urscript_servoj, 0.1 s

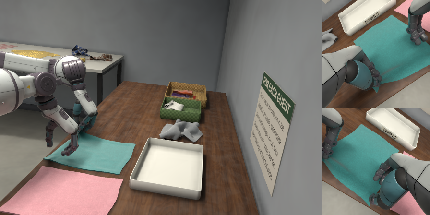R joints 128 43 -92 106 76 -76 63, 746 -93 858, -31 5 -95, 95 7 -30, 41, tips 21 27 153, 31 89 155, 6 87 155. L joints 108 40 -67 105 67 -90 55, 747 94 852, -31 -5 -95, -95 11 31, 0, tips 21 -51 154, 30 -61 154, 7 -63 154. Torso joints 287. Base. Camera 1212 -1054 1402, -9 94 -33, 99 13 9
servoj([2.2384, 0.7477, -1.6075, 1.8497, 1.3329, -1.3320, 1.0973]) # right
rq_move(167) # right
set_thumb([0.021, 0.027, 0.153]) # right
set_index([0.031, 0.089, 0.155]) # right
set_middle([0.006, 0.087, 0.155]) # right
servoj([1.8895, 0.7045, -1.1630, 1.8388, 1.1641, -1.5725, 0.9624]) # left
rq_move(255) # left
set_thumb([0.021, -0.051, 0.154]) # left
set_index([0.030, -0.061, 0.154]) # left
set_middle([0.007, -0.063, 0.154]) # left
set_torso([0.287])
set_base([0.000, 0.000, 0.0000])

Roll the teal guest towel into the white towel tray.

servoj([2.2390, 0.7736, -1.6235, 1.9535, 1.1772, -1.3137, 1.1980]) # right
rq_move(163) # right
set_thumb([0.021, 0.026, 0.153]) # right
set_index([0.030, 0.090, 0.155]) # right
set_middle([0.006, 0.089, 0.155]) # right
servoj([1.8638, 0.7384, -1.1815, 1.9426, 1.0274, -1.5295, 1.0257]) # left
rq_move(254) # left
set_thumb([0.025, -0.085, 0.139]) # left
set_index([0.028, -0.041, 0.145]) # left
set_middle([0.007, -0.053, 0.149]) # left
